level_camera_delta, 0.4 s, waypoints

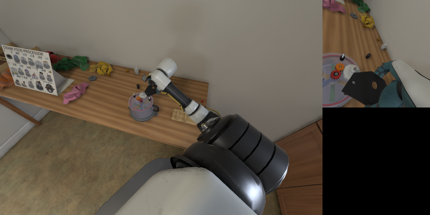R -43 518 543, -1 100 0, -50 0 87, 73, tips 15 4 124, 23 92 126, 7 91 125, -10 43 56, -22 42 51. Base. Head -43 53. Camera 690, 0 80 60, 100 0 0

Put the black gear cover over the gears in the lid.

R457497493500551500485t501521499i499490501m499488499r500500500l501500500 B500500500 E501500
